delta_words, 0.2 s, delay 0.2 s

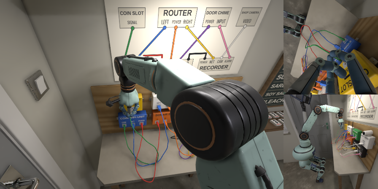R -57 427 452, 0 100 1, -12 -1 99, 11, tips 0 27 100, 7 2 144, -6 2 144. Base. Head -8 34. Camera 1428, 0 56 83, 100 0 0

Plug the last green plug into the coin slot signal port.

R right 10 down 10 away 9 tipaway 0 open 8i481498488m519499488
